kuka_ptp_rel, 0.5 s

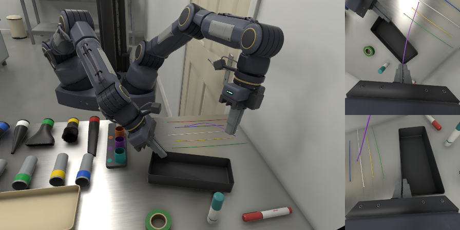R joints -44 74 -22 53 47 48 105, 549 276 35, 6 62 -78, 100 -10 0, 2. L joints 20 44 4 33 -12 90 16, 605 449 180, 14 -12 -98, -58 79 -18, 1. Torso joints 481. Camera 1072 266 528, -83 5 -56, 1 100 7

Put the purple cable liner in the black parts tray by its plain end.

R: GRIP(0.0)
L: PTP_REL {A1 3.62, A2 0.71, A3 0.19, A4 -1.59, A5 6.40, A6 -5.47, A7 15.14}
L: GRIP(3.6)
